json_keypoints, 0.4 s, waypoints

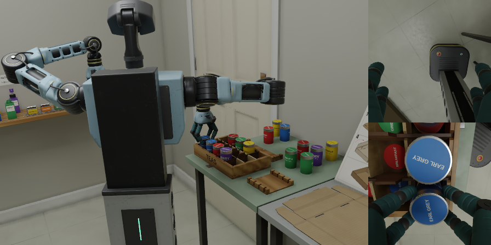R 335 -220 74, -1 1 -100, -50 87 1, 30, tips 19 -24 130, 19 23 130, -19 23 130, -19 -24 130. L 345 222 293, 0 0 -100, 0 -100 0, 112, tips 19 66 131, 19 -66 131, -19 -66 131, -19 66 131. Base. Camera -1152 -230 649, 95 6 -31, 4 -100 -7
{"right": {"points": [336.1, -220.9, 194.5, 347.3, -241.8, 74.2, 322.4, -198.4, 74.8], "thumb": [19.3, -23.5, 130.0], "index": [18.6, 22.8, 130.3], "middle": [-18.6, 22.9, 130.3], "ring": [-18.6, -23.8, 130.4]}, "left": {"points": [345.7, 222.4, 412.8, 345.5, 156.5, 292.8, 345.4, 288.2, 292.8], "thumb": [18.6, 66.1, 131.0], "index": [18.6, -66.1, 131.0], "middle": [-18.6, -66.1, 131.0], "ring": [-18.6, 66.1, 131.0]}, "base": [0.0, 0.0, 0.000]}

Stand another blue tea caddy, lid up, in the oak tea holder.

{"right": {"points": [336.2, -220.7, 208.4, 350.8, -247.6, 88.1, 319.1, -192.2, 88.8], "thumb": [18.2, -30.1, 131.0], "index": [18.6, 30.1, 131.4], "middle": [-18.6, 30.2, 131.4], "ring": [-18.6, -30.1, 131.4]}, "left": {"points": [346.2, 222.3, 412.7, 345.9, 156.5, 292.7, 345.8, 288.2, 292.7]}}
